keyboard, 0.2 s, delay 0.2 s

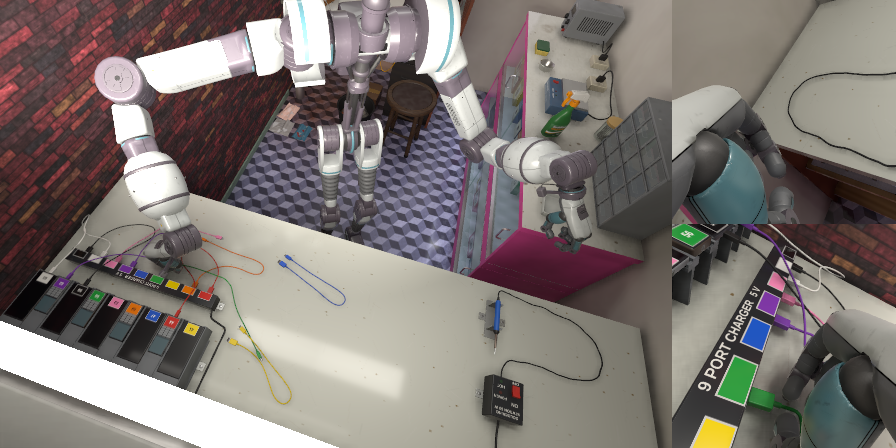R -523 1091 444, -4 99 -10, -91 0 40, 5, tips 23 40 133, 27 76 135, 9 54 92. L 729 899 479, 1 100 0, -54 1 84, 2, tips 24 -42 133, 27 -75 135, 9 -54 93. Base. Camera 1102, 4 86 50, 100 -5 0

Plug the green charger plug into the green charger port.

R> x5 thumb 0 5 0 index 0 -5 0
